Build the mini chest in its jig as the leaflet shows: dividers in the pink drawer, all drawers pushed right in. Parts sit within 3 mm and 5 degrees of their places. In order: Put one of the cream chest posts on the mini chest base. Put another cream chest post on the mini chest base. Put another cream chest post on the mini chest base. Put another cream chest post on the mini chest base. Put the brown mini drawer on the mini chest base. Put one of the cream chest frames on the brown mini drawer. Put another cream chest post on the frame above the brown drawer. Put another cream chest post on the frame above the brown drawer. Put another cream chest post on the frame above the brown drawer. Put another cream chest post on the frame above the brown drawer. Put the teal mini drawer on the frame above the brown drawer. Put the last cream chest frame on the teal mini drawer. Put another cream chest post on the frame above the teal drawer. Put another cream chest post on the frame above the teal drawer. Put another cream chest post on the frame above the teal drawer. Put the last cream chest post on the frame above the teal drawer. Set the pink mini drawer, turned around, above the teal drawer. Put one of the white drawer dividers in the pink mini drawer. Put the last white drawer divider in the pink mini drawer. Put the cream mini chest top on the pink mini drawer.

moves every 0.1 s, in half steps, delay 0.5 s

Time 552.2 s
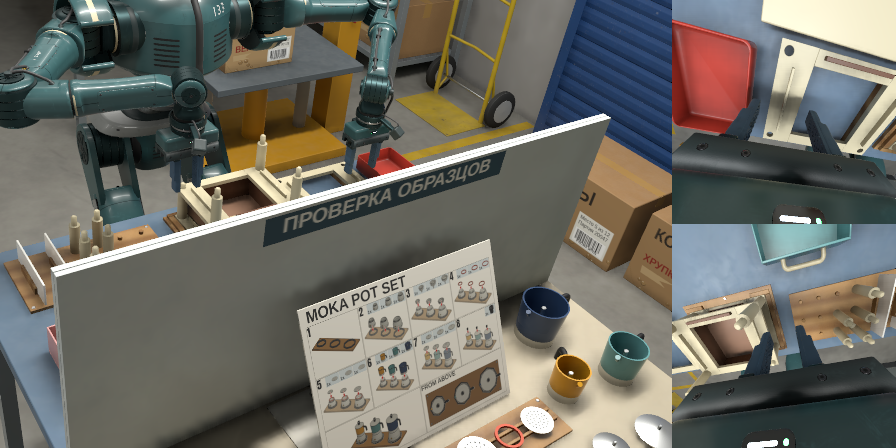C535 R456721575501600500418501443033e385675561 L553753666499600500418500442064e556675737

R431536487
R454524490
hold
R496502499
hold
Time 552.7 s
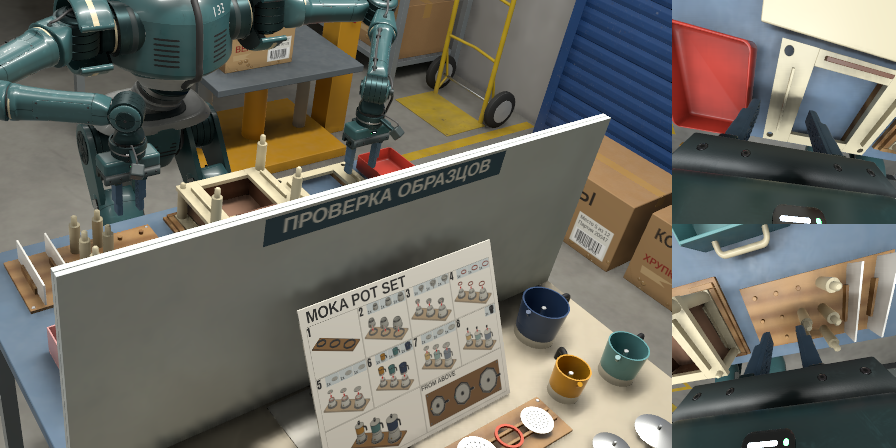C535 R432734570501600500418500443033e357679570 L553753666499600500419500442064e556676737

hold
hold
R501520498502500501500
R503542499
R503560499
R500566500500498500500
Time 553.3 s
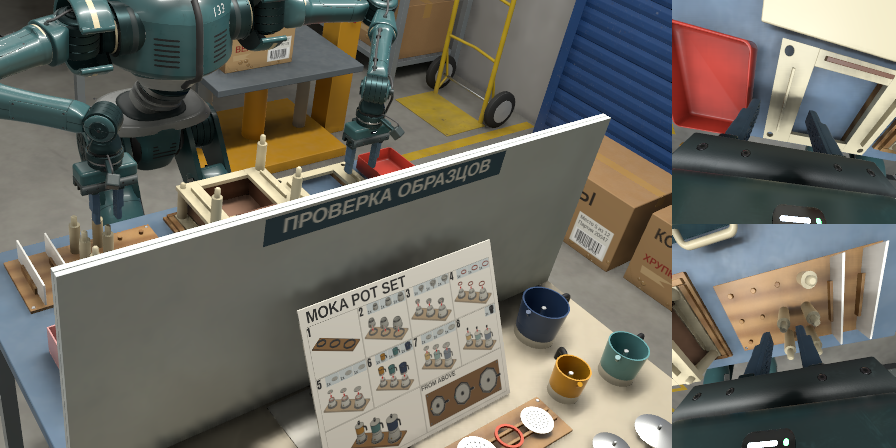C535 R421740567500600499418500443033e347679576 L553753666499600500419500442064e556676737

R500554500
R500536500
R500520500
hold
hold
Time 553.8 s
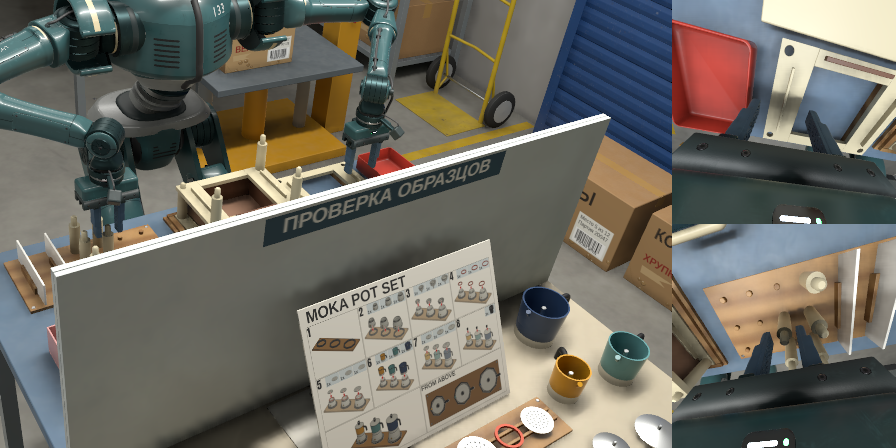C535 R422750567499600500418500443033e348681575 L553753666499600500419500442064e556676737

R500498500500500500480
hold
hold
hold
R500496500
